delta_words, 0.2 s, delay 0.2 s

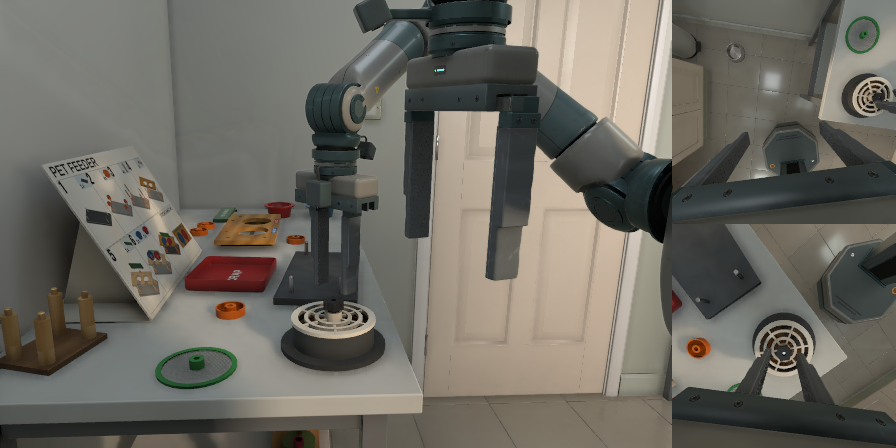R 0 258 730, 0 100 0, 72 0 -69, 47. L 110 119 445, 0 100 0, -34 0 94, 128. Camera 366, 0 22 97, 100 -1 0

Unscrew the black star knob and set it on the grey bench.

R right 0 cw 53 L right 0 tipaway 0
